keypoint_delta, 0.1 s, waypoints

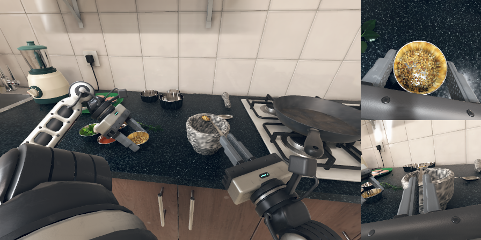R 111 224 279, -32 -15 94, 95 -7 31, 8. L -137 313 398, 68 73 -5, -7 0 -100, 73. Camera 336, 0 51 86, 100 0 0

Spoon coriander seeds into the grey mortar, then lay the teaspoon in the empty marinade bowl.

R511493500504518503487511497 L500500500500499504499499495
